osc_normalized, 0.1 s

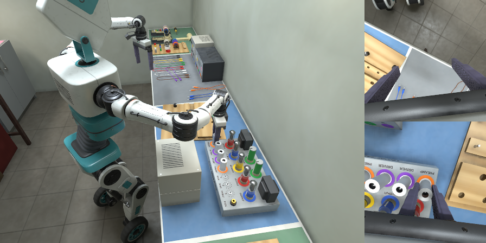R 433 -466 103, 1 0 -100, 61 80 1, 29. L 480 177 283, 0 0 -100, 0 100 0, 128. Base. Camera -259 -953 916, 52 56 -64, 72 -69 -1

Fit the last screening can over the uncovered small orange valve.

[0.001, -0.001, -0.017, 0.000, 0.000, 0.000, 1.00, 0.000, 0.000, 0.000, 0.000, 0.000, 0.000, -1.00, 0.000, 0.000, 0.000]
